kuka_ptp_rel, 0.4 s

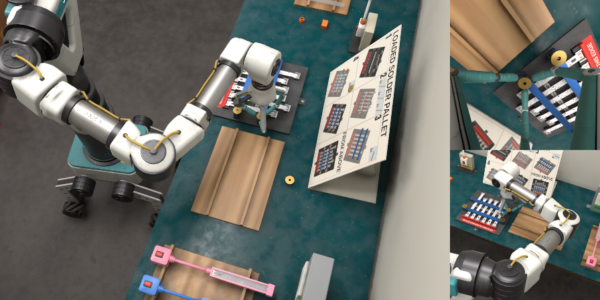R joints 81 27 -81 97 77 -94 -33, 622 -56 13, 0 0 -100, -19 98 0, 31, tips 0 -21 167, 18 11 167, -19 11 167. Torso joints 284. Base. Camera 674 -793 1253, -10 45 -89, 99 15 -4

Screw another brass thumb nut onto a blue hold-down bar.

PTP_REL {A1 2.04, A2 0.22, A3 -2.71, A4 -0.17, A5 1.83, A6 2.10, A7 -47.89}
